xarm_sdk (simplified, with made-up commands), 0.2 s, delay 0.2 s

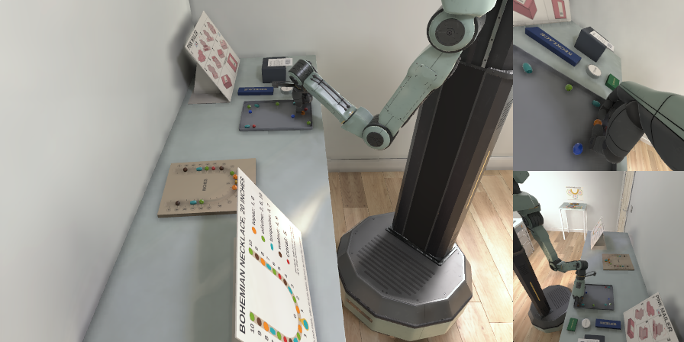R 122 -526 8, 0 0 -100, -78 -63 0, 3, tips 22 38 128, 24 69 130, 8 53 83, -13 49 74. Base. Camera 1071 451 859, -44 -62 -65, -77 63 -8
arm.set_servo_cartesian([122.3, -525.8, 8.5, 180.0, -0.2, -51.3])
arm.set_gripper_position(26)
arm.move_thumb(22.1, 38.3, 128.2)
arm.move_index(24.4, 69.0, 130.0)
arm.move_middle(8.0, 52.7, 82.7)
arm.move_ring(-13.1, 48.9, 73.8)
base.move(0.0, 0.0, 0.0)

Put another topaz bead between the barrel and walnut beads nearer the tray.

arm.set_servo_cartesian([147.4, -525.5, 35.1, 180.0, -0.3, -49.3])
arm.set_gripper_position(0)
arm.move_thumb(22.2, 40.8, 127.3)
arm.move_index(24.4, 66.1, 128.9)
arm.move_middle(8.0, 52.7, 80.4)
arm.move_ring(-13.1, 49.9, 71.4)
base.move(0.3, 0.1, 0.0)
